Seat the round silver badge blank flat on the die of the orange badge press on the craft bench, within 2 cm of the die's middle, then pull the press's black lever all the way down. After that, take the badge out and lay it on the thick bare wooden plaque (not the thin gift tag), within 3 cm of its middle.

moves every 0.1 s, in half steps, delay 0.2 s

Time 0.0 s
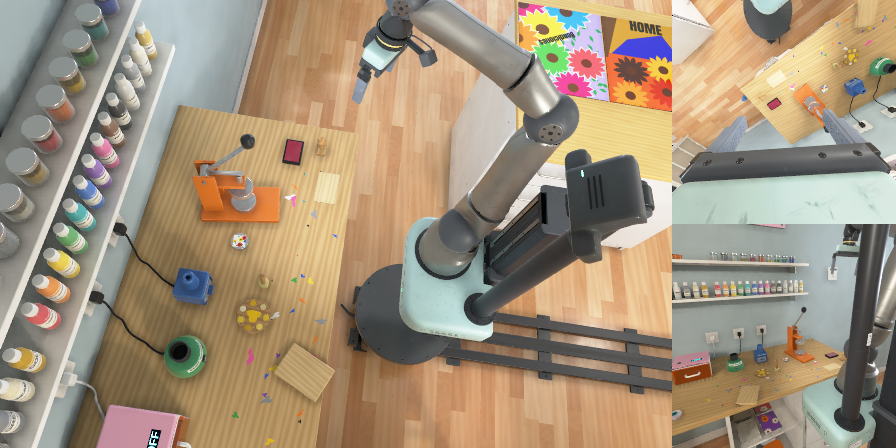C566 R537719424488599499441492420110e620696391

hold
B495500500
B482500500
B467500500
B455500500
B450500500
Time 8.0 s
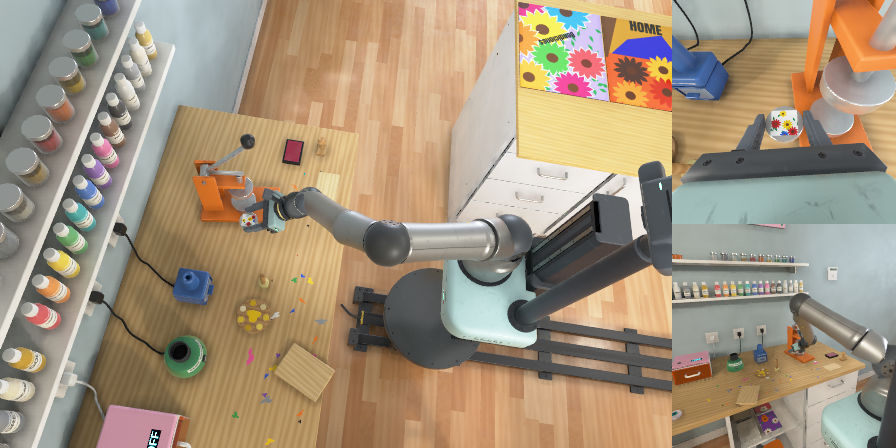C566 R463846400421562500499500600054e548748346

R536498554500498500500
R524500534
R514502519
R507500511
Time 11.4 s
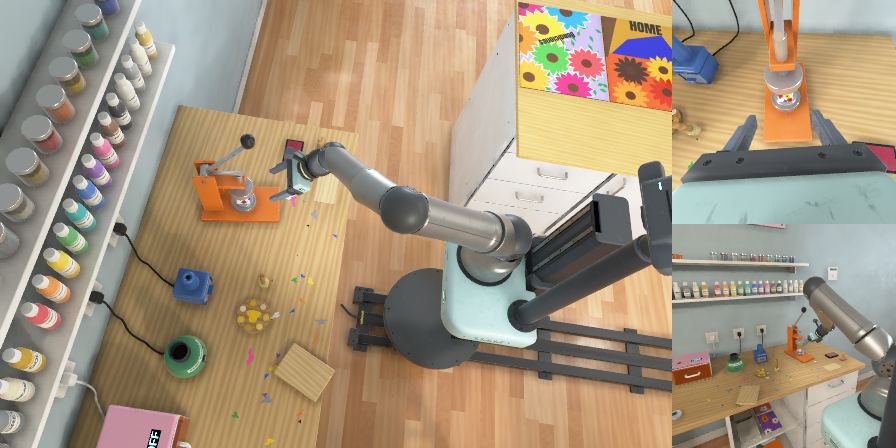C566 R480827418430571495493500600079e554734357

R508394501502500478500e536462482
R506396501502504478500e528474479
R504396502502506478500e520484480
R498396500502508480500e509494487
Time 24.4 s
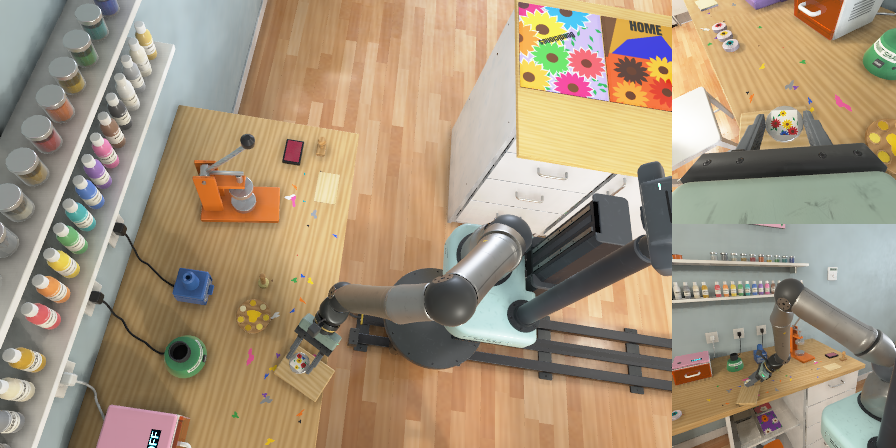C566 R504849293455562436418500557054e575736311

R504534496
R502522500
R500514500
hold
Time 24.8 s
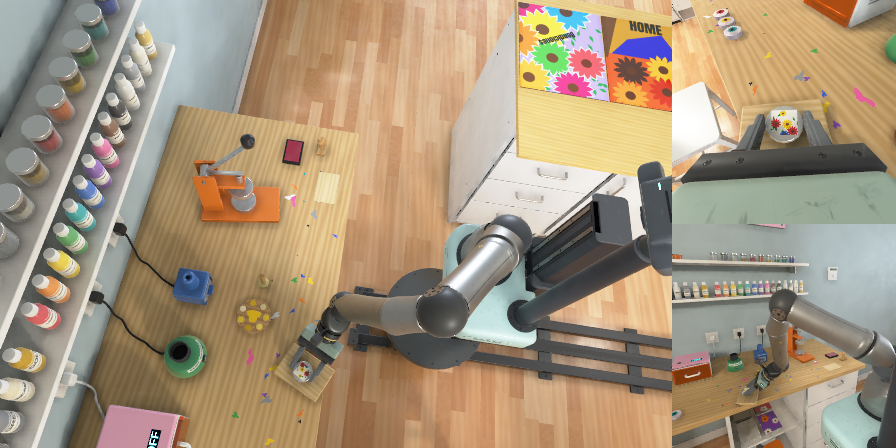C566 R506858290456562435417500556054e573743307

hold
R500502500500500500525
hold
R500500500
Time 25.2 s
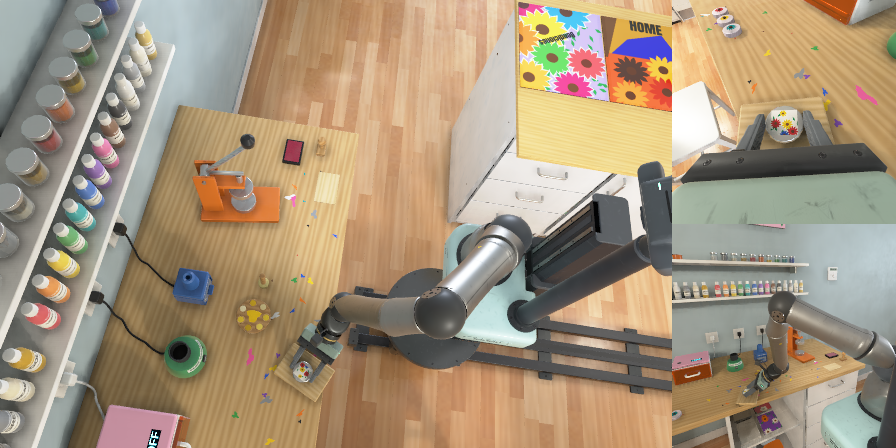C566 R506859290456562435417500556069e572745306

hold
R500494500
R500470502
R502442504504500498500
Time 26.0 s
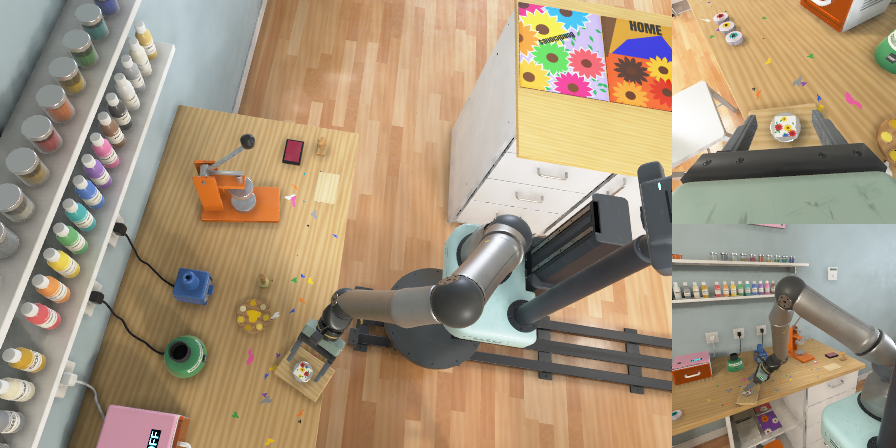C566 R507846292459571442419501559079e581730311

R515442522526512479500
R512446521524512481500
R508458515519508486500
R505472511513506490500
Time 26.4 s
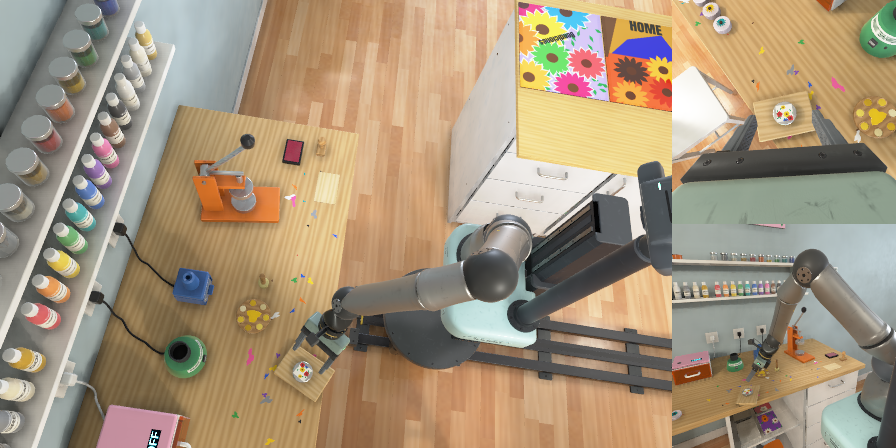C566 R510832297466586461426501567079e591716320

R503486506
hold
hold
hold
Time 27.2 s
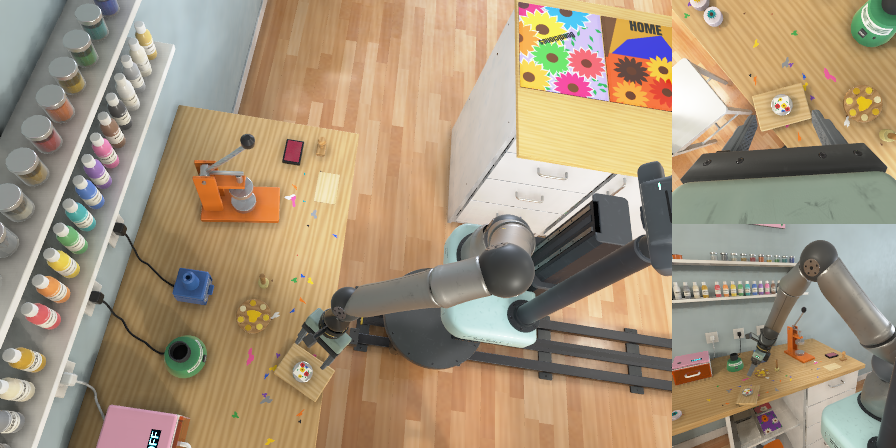C566 R511829298469589467427500569079e595714319

hold
hold
hold
hold
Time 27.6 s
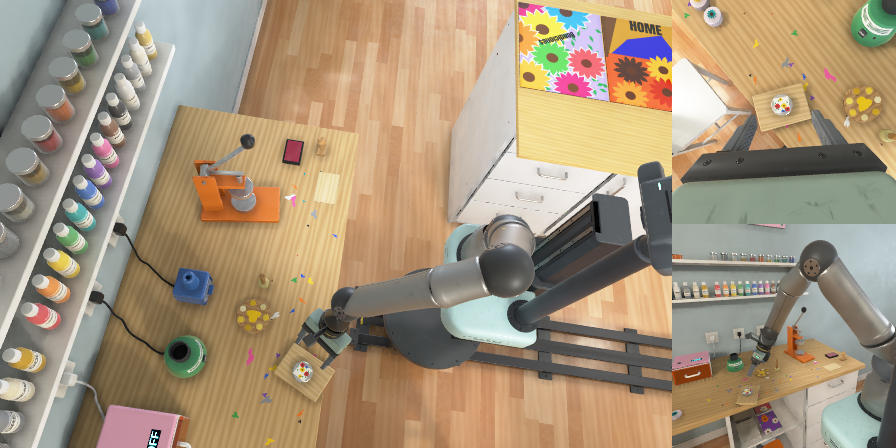C566 R511829298469589467427500569079e595714319

done
